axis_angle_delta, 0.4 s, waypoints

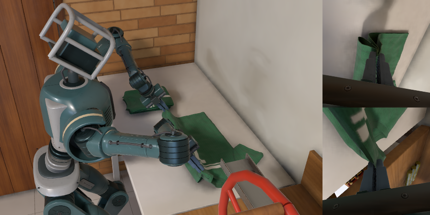R 429 -258 896, 55 -40 -73, 80 0 60, 3. L 425 168 895, 59 0 -81, 81 0 59, 4. Base. Camera -5 -1207 1863, 24 80 -56, 96 -29 -1

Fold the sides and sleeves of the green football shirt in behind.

right position: -1.4 0.0 -2.4; rotation: 0.01 -1.00 0.00 4.0; gripper: 0.5
left position: -1.4 0.0 -2.4; rotation: 0.02 -1.00 0.02 4.1; gripper: 0.6
base: 0.0 0.0 0.0
